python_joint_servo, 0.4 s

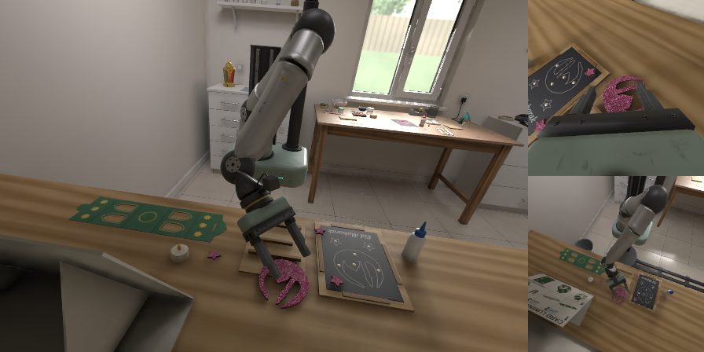R joints -40 44 -43 120 -64 -61 -132, 586 176 47, 49 62 -62, 75 -65 -5, 75. Torso joints 452. Base. Camera 951 149 422, -88 -10 -46, -15 99 7
arm.servo_j([-0.702, 0.763, -0.751, 2.087, -1.117, -1.057, -2.309])
arm.gripper.move(0.075)
torso.move(0.452)
base.move(0.000, 0.000, 0.000)

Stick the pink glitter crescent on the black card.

arm.servo_j([-0.701, 0.784, -0.749, 2.082, -1.101, -1.066, -2.317])
